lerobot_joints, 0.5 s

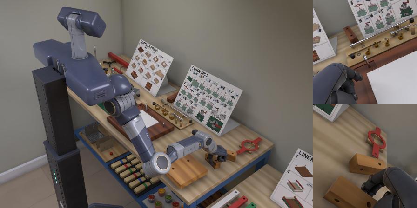R joints 77 47 -89 76 38 -45 16, 525 -404 28, 0 0 -100, 99 -16 0, 26, tips 15 26 124, 23 67 125, 7 67 125, -10 40 64, -22 39 58. L joints 95 53 -119 113 33 -44 44, 409 222 83, 1 -28 -96, -100 -4 0, 71, tips 15 13 123, 15 -103 125, 6 -44 74, -10 -40 66, -22 -39 60. Torso joints 693. Base. Camera -480 -1157 1172, 52 65 -54, 78 -62 1
{"right_j1.pos": 76.8, "right_j2.pos": 46.7, "right_j3.pos": -88.7, "right_j4.pos": 76.2, "right_j5.pos": 37.9, "right_j6.pos": -45.2, "right_j7.pos": 15.7, "right_grip.pos": 27, "right_thumb_x.pos": 15.4, "right_thumb_y.pos": 25.5, "right_thumb_z.pos": 123.9, "right_index_x.pos": 23.4, "right_index_y.pos": 66.7, "right_index_z.pos": 125.1, "right_middle_x.pos": 6.7, "right_middle_y.pos": 66.8, "right_middle_z.pos": 124.8, "right_ring_x.pos": -10.0, "right_ring_y.pos": 40.1, "right_ring_z.pos": 64.4, "right_little_x.pos": -21.6, "right_little_y.pos": 39.0, "right_little_z.pos": 58.3, "left_j1.pos": 95.5, "left_j2.pos": 53.0, "left_j3.pos": -119.1, "left_j4.pos": 113.0, "left_j5.pos": 33.1, "left_j6.pos": -44.2, "left_j7.pos": 43.6, "left_grip.pos": 74, "left_thumb_x.pos": 15.2, "left_thumb_y.pos": 12.6, "left_thumb_z.pos": 122.9, "left_index_x.pos": 15.2, "left_index_y.pos": -103.1, "left_index_z.pos": 124.6, "left_middle_x.pos": 6.1, "left_middle_y.pos": -43.6, "left_middle_z.pos": 74.2, "left_ring_x.pos": -10.2, "left_ring_y.pos": -40.1, "left_ring_z.pos": 65.9, "left_little_x.pos": -21.7, "left_little_y.pos": -39.0, "left_little_z.pos": 59.9, "t1.pos": 693.0, "forward.pos": 0.0, "left.pos": 0.0, "turn_left.pos": 0.0}

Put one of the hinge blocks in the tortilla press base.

{"right_j1.pos": 76.1, "right_j2.pos": 48.9, "right_j3.pos": -87.8, "right_j4.pos": 86.1, "right_j5.pos": 35.7, "right_j6.pos": -53.9, "right_j7.pos": 22.2, "right_grip.pos": 11, "right_thumb_x.pos": 19.5, "right_thumb_y.pos": 63.5, "right_thumb_z.pos": 107.6, "right_index_x.pos": 20.6, "right_index_y.pos": 45.7, "right_index_z.pos": 118.1, "right_middle_x.pos": 5.6, "right_middle_y.pos": 47.9, "right_middle_z.pos": 116.8, "right_ring_x.pos": -9.9, "right_ring_y.pos": 40.1, "right_ring_z.pos": 59.8, "right_little_x.pos": -21.0, "right_little_y.pos": 39.8, "right_little_z.pos": 54.0, "left_j1.pos": 90.6, "left_j2.pos": 67.5, "left_j3.pos": -113.9, "left_j4.pos": 115.3, "left_j5.pos": 51.5, "left_j6.pos": -41.4, "left_j7.pos": 32.0, "left_grip.pos": 74, "left_thumb_x.pos": 14.7, "left_thumb_y.pos": 12.5, "left_thumb_z.pos": 122.5, "left_index_x.pos": 15.1, "left_index_y.pos": -105.9, "left_index_z.pos": 123.4, "left_middle_x.pos": 6.7, "left_middle_y.pos": -43.2, "left_middle_z.pos": 74.9, "left_ring_x.pos": -10.2, "left_ring_y.pos": -40.2, "left_ring_z.pos": 65.8, "left_little_x.pos": -21.0, "left_little_y.pos": -39.0, "left_little_z.pos": 60.6, "t1.pos": 693.4, "forward.pos": 0.1, "left.pos": 0.1, "turn_left.pos": 0.0}
